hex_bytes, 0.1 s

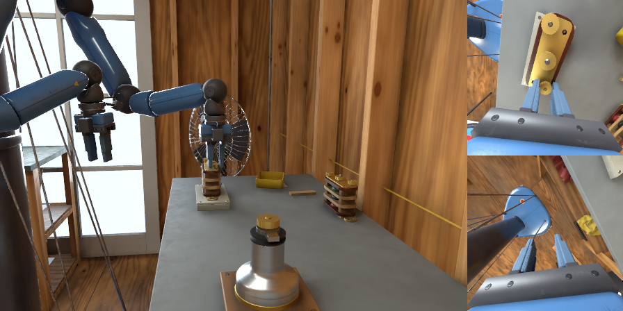R -374 194 940, 5 100 7, 95 -3 -31, 38. L -56 237 1044, 0 100 0, 97 0 24, 24. Base. Camera 1227, 0 20 98, 100 0 0

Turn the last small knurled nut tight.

800800800800800800973800800800804805AA1CEA800800800
